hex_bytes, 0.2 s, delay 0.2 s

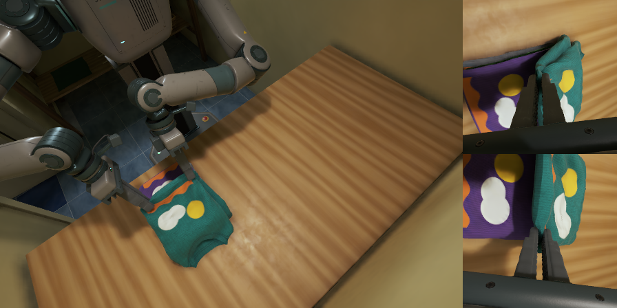R -305 599 178, 37 90 -21, 52 -39 -76, 8. L -193 600 267, 16 91 -38, 57 -40 -72, 8. Base. Camera 1540, -10 87 48, 99 11 0

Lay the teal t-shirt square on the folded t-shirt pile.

7F4747822800800800EFC80173B82C7D27EE7FDF08800800800
